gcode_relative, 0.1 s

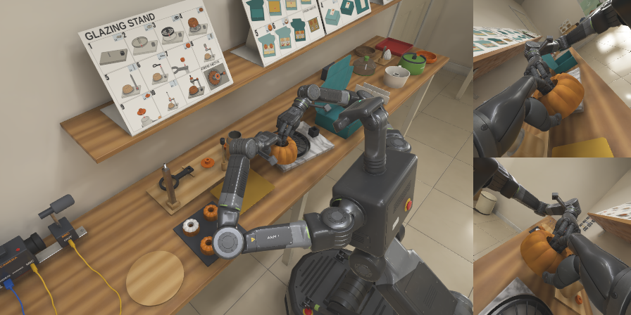R 453 -25 155, -3 45 -89, -7 89 45, 40, tips 15 19 124, 23 75 125, 7 75 125, -11 43 56, -22 42 51. L 446 69 158, 3 -41 -91, -7 91 -41, 41, tips 15 -21 123, 23 -77 125, 6 -78 125, -10 -43 56, -22 -42 50. Base. Camera -46 829 987, 48 -54 -69, -75 -67 0

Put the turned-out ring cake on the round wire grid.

T1 G91 G1 X-2.8 Y-18.2 Z3.0 A0.8 B-0.1 C-2.5 S25.4
T2 G91 G1 X1.9 Y-18.7 Z4.2 A1.0 B-0.1 C-2.5 S26.1
